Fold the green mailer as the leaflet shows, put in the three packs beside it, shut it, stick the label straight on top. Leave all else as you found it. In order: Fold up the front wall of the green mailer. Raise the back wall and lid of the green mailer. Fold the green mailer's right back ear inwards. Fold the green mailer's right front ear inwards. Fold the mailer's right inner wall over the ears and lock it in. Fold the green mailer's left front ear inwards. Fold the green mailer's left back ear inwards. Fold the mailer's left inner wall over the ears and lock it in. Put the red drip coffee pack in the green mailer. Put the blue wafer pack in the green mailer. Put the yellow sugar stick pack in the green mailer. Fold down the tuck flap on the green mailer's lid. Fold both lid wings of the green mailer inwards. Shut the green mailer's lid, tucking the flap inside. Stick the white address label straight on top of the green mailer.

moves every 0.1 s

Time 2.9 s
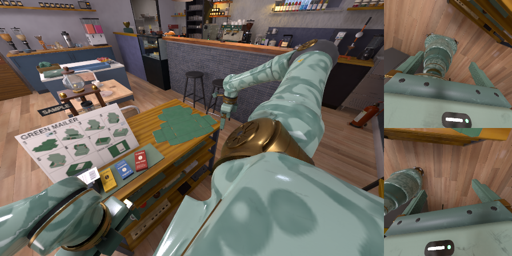C540 R547611393500600500548501588110e577520338 L455608266501600500548499588110e406528217 E438540

hold
E508502
E530506
E561512
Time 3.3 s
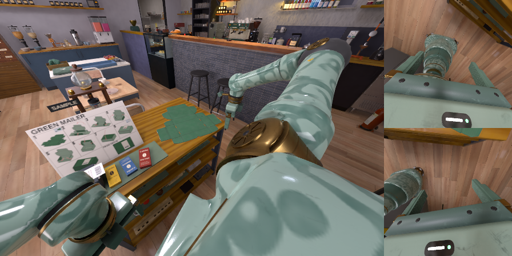C541 R558610390500600500553501585110e584520333 L457607269501600500553499585110e406528223 E442540

E595518
E622523
E640527
E647528
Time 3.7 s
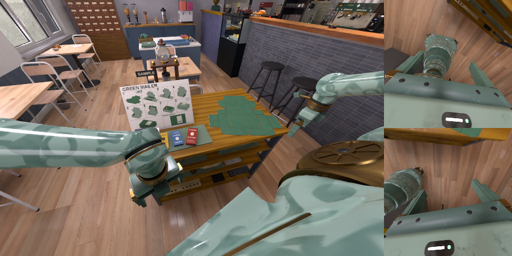C546 R631608341499600500588501547110e625517278 L483605285501600500588499547110e416526271 E471546

E642528
E625524
E598519
E563512
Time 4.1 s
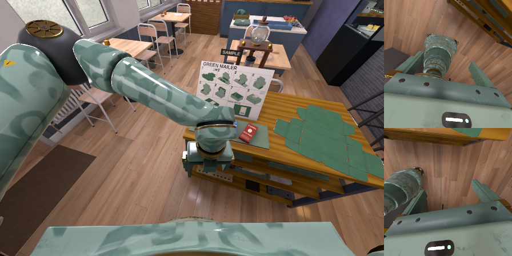C552 R669606261499600500600501496110e633515210 L514603287500600499600499496110e448524309 E501552

hold
hold
hold
hold
hold
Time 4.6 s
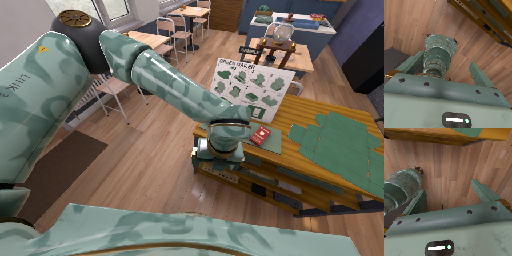C553 R671606249499600500599501489110e631515200 L518603286500600499599499489110e454524313 E506553

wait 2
B500499500
B501495498
R500500500 B502490497
B504485495
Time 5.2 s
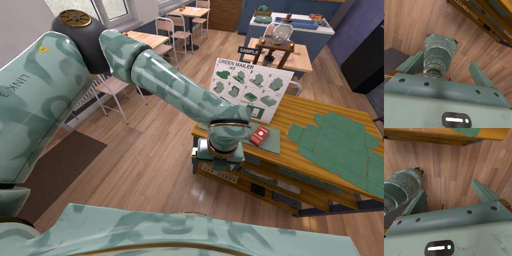C553 R671606249500600500599500489110e632515200 L518603286501600499599499489110e455524313 E506553

B505481494
B505477492
B506473491
L500499499 B507469490
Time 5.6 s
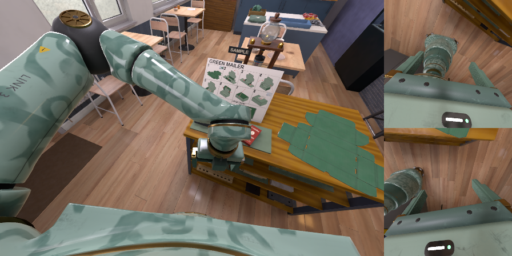C553 R671606249500600500599500489110e631515201 L518603286501600499599499489110e455524313 E506553

B508464489
B508461488
B509458487
B510456486
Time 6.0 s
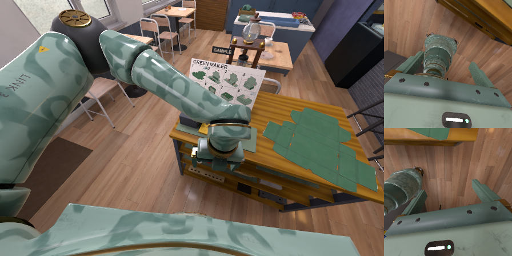C553 R671606249499600500599501489110e631515200 L518603286500600499599499489110e454524313 E506553

B510453485
B510451484
B511448483
B512447483
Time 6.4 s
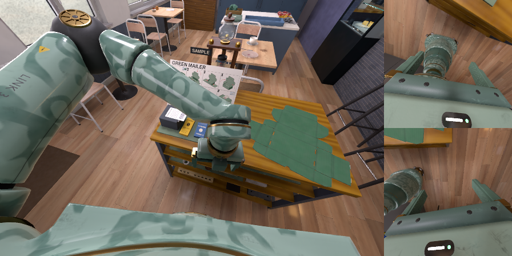C553 R671606249499600500599501489110e631515201 L518603286500600499599499489110e455524313 E506553

B512446483
B512445482
B511445482
B511445482
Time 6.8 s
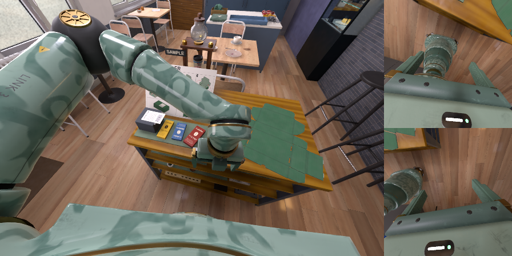C553 R671606249499600500599501489110e634515200 L518603286500600499599500489110e458524313 E506553

B512446483
B512447483
B511448483
B511450484
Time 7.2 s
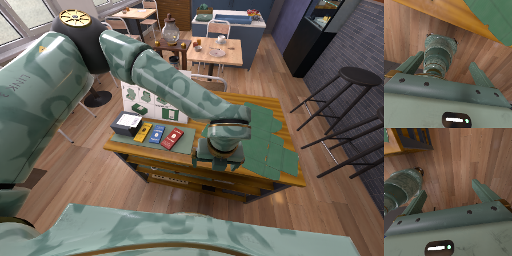C553 R671606249499600500599501489110e631515200 L518603286500600499599500489110e454523312 E506553

B511452485
B510454485
B509456486
B509460487
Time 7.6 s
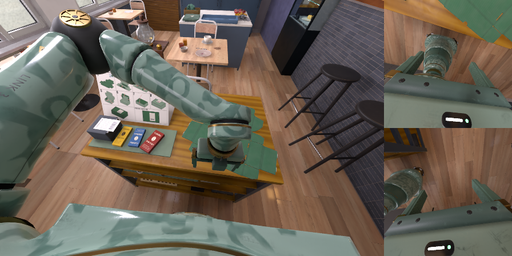C553 R671606249499600500599501489110e631515200 L518603286500600499599500489110e454523312 E506553

B508464488
B507467489
B506471491
B506475492
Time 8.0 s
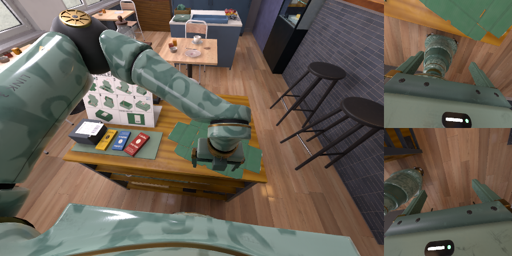C553 R671606249499600500599501489110e631515200 L518603286500600499599500489110e454524312 E506553

B505479494
B504484495
B502488496
B501493497
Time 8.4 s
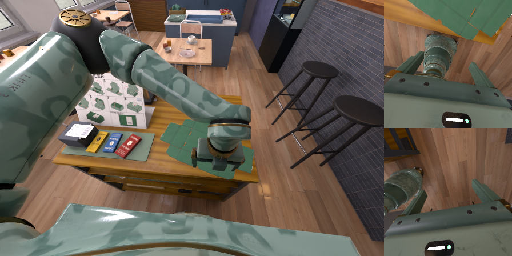C553 R671606249499600500599501489110e631515200 L518603286500600499599500489110e454523312 E506553

hold
hold
hold
hold
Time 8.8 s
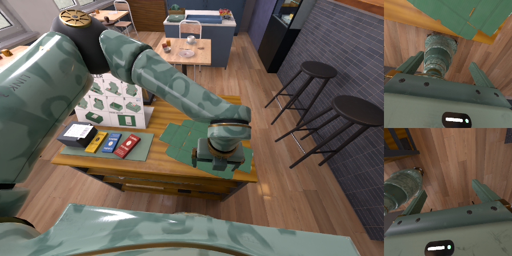C553 R671606249499600500599501489110e631515200 L518603286500600499599499489110e455524312 E506553

hold
R485502510501501500480 L498498499495495498475
R469503520502502500500 L496496498489490495500
R463503525502503499500 L494495499487488494500
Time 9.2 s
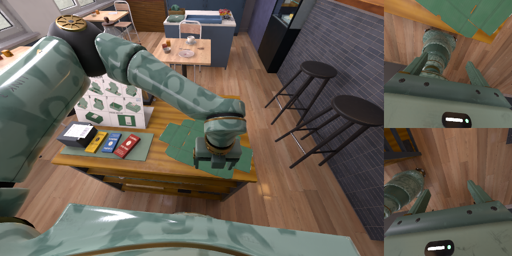C553 R665607253499600501599501488090e630514201 L517602286504600492600496497085e449526314 E506553

R464503525502503499500 L495495499487489494500
R464504524502503500500 L496495498487489494500
R464504524502503500500 L497495497487488494500
R463504524502503500500 L496495498487488495500
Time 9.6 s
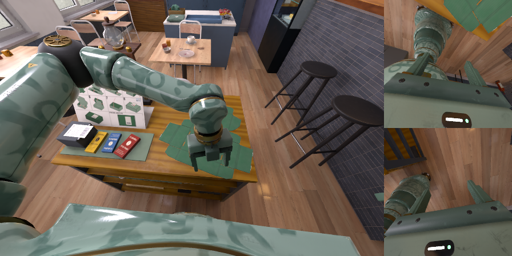C553 R651608262501600503599500483090e631513204 L516600286514596476599489513085e437534315 E506553

R463504524502502500500 L496495499487488495500
R464504524502502500500e506512510 L497494499488488494500
R464504524502503500500 L496494498488489494500
R465503524503503500500 L497494498487489494500
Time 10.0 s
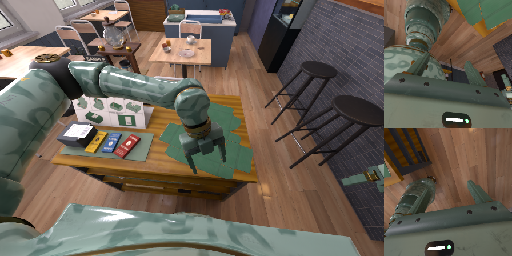C553 R634610274502600506598499479090e634517209 L514597285529587461593485535085e426541314 E506553

R464504524503503500500 L497494499487488494500
R464504524502503500500 L497494500487488494500
R464504524502503500500 L496493500487489494500
R464504524502503500500 L496493500487489495500
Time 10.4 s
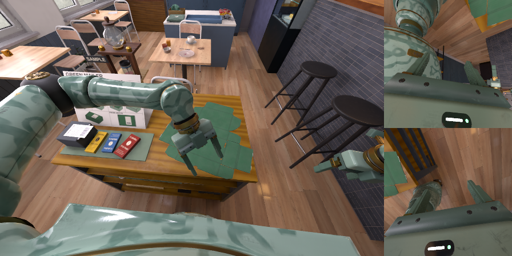C553 R621612284503600509597499475090e637528216 L513595285542577452585486552085e416549311 E506553

R464504524502503500500 L497494500487488495500
R464504523502502500500 L497494500487488494500
R464504523502502500500 L497493500488489494500
R464504524502503499500 L497493500488489494500
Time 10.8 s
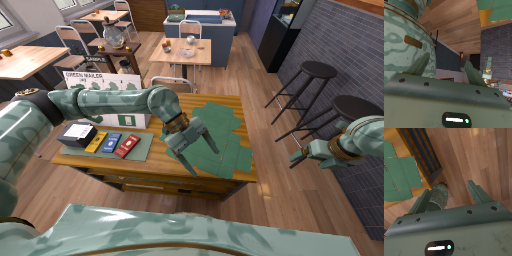C553 R604614296504599513596500471090e637548227 L511592285558561446572493569085e407556306 E506553

R464504524502503499500 L497493501487488494500
R464504524502503500500 L496493502487488494500
R464504523502503500500 L496493501487489494500
R464504523502503499500 L496493501487489494500
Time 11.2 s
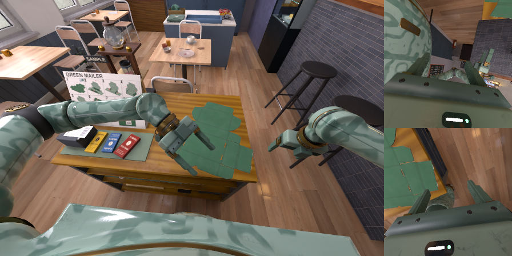C553 R588615306506599515594500467090e631565242 L510589286572545448558502581085e399563299 E506553

R465504523502502499500 L497493502487488494500
R465504523502502500500 L496493502487488494500
R465504523502503500500 L496492502488489495500
R467503521502503499500 L497493502489490495500
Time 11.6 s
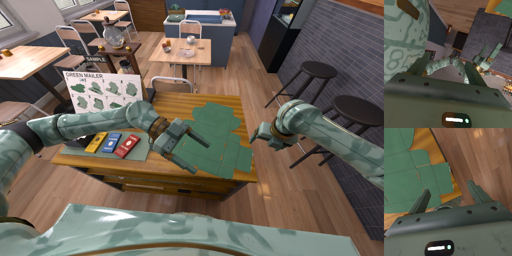C553 R575617316507598517593500463090e621574257 L508586287583531453545513588085e393568292 E506553

R472502518 L497494501490491495500
R481502513501501500500 L498496501493493496500
R489501507 L499498500496496498500
L500499500
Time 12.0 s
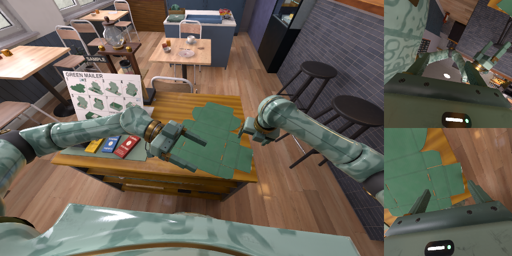C553 R564618323508598518592500461090e613577266 L507584288589520460535522591085e389571287 E506553

R499499500501500500500
hold
hold
hold
L501498500498499500500
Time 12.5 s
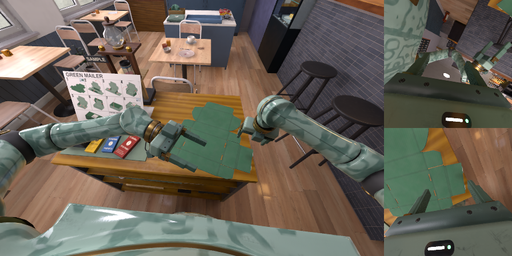C553 R564618323508598519592500461090e613577266 L507584288590520460535522591085e389571287 E506553

L504496501494496499500
L508493502489493497500e501504498
L511490505484489496500e501505497
R500500500 L513488510477486495500e501508495
